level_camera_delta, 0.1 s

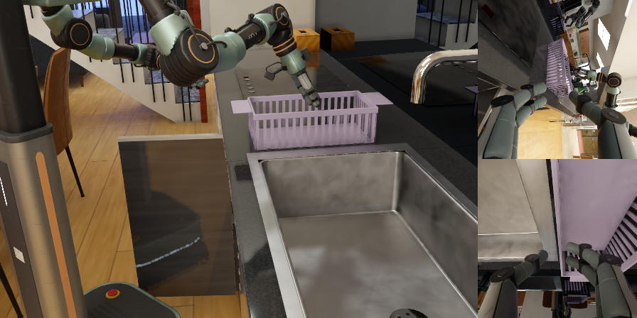R 184 369 1273, 47 88 -2, -6 5 100, 27, tips 0 -23 145, 12 21 146, -12 21 146. L -139 375 1628, 80 21 -56, -3 -92 -38, 34, tips 0 26 146, 12 -25 147, -12 -25 147. Camera 1086, -2 39 92, 100 4 0

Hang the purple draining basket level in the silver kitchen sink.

R500500500500500500503t500499500i500502500m500502500 L516509466486505511499t500500500i500500500m500500500
